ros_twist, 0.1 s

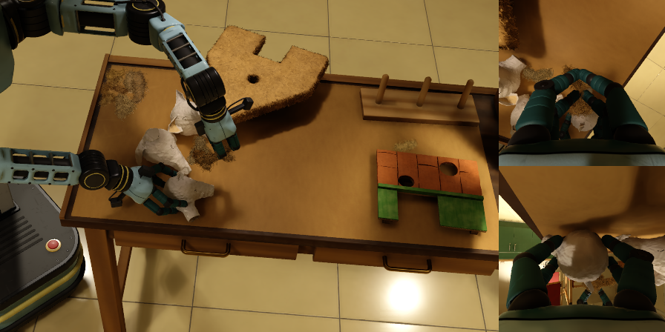R 558 280 37, 38 72 -59, -89 46 0, 53, tips 19 -34 131, 19 35 131, -19 44 131, -19 -42 131. L 588 410 132, 9 24 -97, 96 -29 2, 0, tips 19 1 131, 19 -8 132, -19 -10 132, -19 6 132. Camera 1375 -338 1342, -45 47 -76, 67 74 7

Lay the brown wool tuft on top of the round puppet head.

right_twist: {linear: {x: 0.000, y: 0.000, z: 0.000}, angular: {x: 0.00, y: 0.00, z: 0.00}}
right_gripper: {position: 0.038}
right_thumb: {thumb_x: 0.000, thumb_y: 0.000, thumb_z: 0.000}
right_index: {index_x: 0.010, index_y: 0.000, index_z: 0.000}
right_middle: {middle_x: 0.000, middle_y: 0.000, middle_z: 0.000}
right_ring: {ring_x: 0.000, ring_y: 0.000, ring_z: 0.000}
left_twist: {linear: {x: 0.000, y: -0.085, z: -0.004}, angular: {x: 0.00, y: 0.02, z: -0.70}}
left_gripper: {position: 0.000}
left_thumb: {thumb_x: 0.000, thumb_y: 0.000, thumb_z: 0.000}
left_index: {index_x: 0.000, index_y: 0.000, index_z: 0.000}
left_middle: {middle_x: 0.000, middle_y: 0.000, middle_z: 0.000}
left_ring: {ring_x: 0.000, ring_y: 0.000, ring_z: 0.000}
